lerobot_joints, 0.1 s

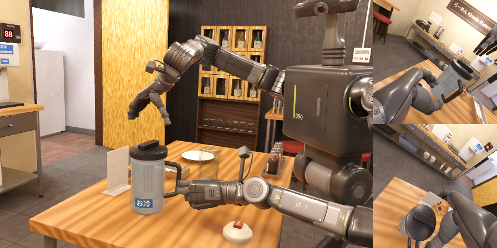R joints 118 22 -109 87 -100 96 -67, 560 -145 293, -2 2 -100, 61 -79 -3, 96, tips 15 -29 114, 21 122 114, 4 122 115, -12 123 111, -29 119 90. L joints 34 41 -59 111 13 -17 112, 460 -7 131, 6 -95 -30, -100 -6 0, 38, tips 15 -20 124, 24 -73 125, 6 -73 126, -10 -40 66, -21 -39 60. Torso joints 250. Base. Camera 740 802 483, -30 -93 -20, -95 30 4
{"right_j1.pos": 117.9, "right_j2.pos": 21.8, "right_j3.pos": -108.7, "right_j4.pos": 86.8, "right_j5.pos": -100.0, "right_j6.pos": 96.4, "right_j7.pos": -67.3, "right_grip.pos": 100, "right_thumb_x.pos": 15.0, "right_thumb_y.pos": -28.7, "right_thumb_z.pos": 113.6, "right_index_x.pos": 21.0, "right_index_y.pos": 122.0, "right_index_z.pos": 114.1, "right_middle_x.pos": 4.1, "right_middle_y.pos": 122.4, "right_middle_z.pos": 115.2, "right_ring_x.pos": -12.4, "right_ring_y.pos": 123.1, "right_ring_z.pos": 111.1, "right_little_x.pos": -28.7, "right_little_y.pos": 119.0, "right_little_z.pos": 90.3, "left_j1.pos": 33.8, "left_j2.pos": 40.7, "left_j3.pos": -59.4, "left_j4.pos": 111.1, "left_j5.pos": 13.3, "left_j6.pos": -17.3, "left_j7.pos": 112.3, "left_grip.pos": 39, "left_thumb_x.pos": 15.2, "left_thumb_y.pos": -20.5, "left_thumb_z.pos": 124.2, "left_index_x.pos": 23.6, "left_index_y.pos": -72.9, "left_index_z.pos": 125.0, "left_middle_x.pos": 6.4, "left_middle_y.pos": -73.4, "left_middle_z.pos": 125.5, "left_ring_x.pos": -9.9, "left_ring_y.pos": -40.3, "left_ring_z.pos": 65.7, "left_little_x.pos": -21.5, "left_little_y.pos": -38.7, "left_little_z.pos": 59.7, "t1.pos": 250.5, "forward.pos": 0.0, "left.pos": 0.0, "turn_left.pos": 0.0}

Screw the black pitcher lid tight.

{"done": true}
